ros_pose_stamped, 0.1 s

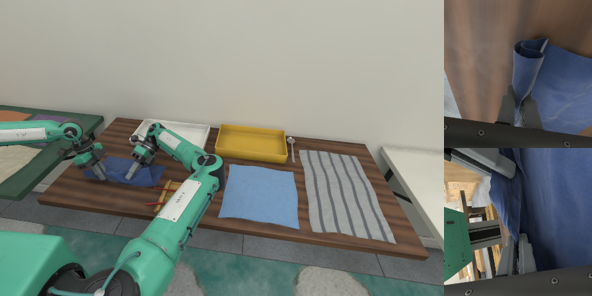R 572 -37 31, -75 40 -52, 56 -4 -83, 4. L 568 69 29, -14 -35 -93, 99 -7 -12, 9. Base. Camera -41 -431 698, 78 4 -62, 8 -100 4
right_pose: {position: {x: 0.5724, y: -0.0373, z: 0.0315}, orientation: {x: -0.693, y: -0.530, z: 0.202, w: 0.445}}
right_gripper: {position: 0.0043}
left_pose: {position: {x: 0.5683, y: 0.0686, z: 0.0288}, orientation: {x: 0.711, y: 0.676, z: -0.175, w: 0.080}}
left_gripper: {position: 0.0087}
base: {forward: 0.0000, left: 0.0000, turn_left: 0.000}

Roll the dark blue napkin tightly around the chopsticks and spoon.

right_pose: {position: {x: 0.5721, y: -0.0372, z: 0.0326}, orientation: {x: -0.691, y: -0.531, z: 0.200, w: 0.448}}
right_gripper: {position: 0.0024}
left_pose: {position: {x: 0.5688, y: 0.0679, z: 0.0296}, orientation: {x: 0.697, y: 0.681, z: -0.223, w: 0.028}}
left_gripper: {position: 0.0059}
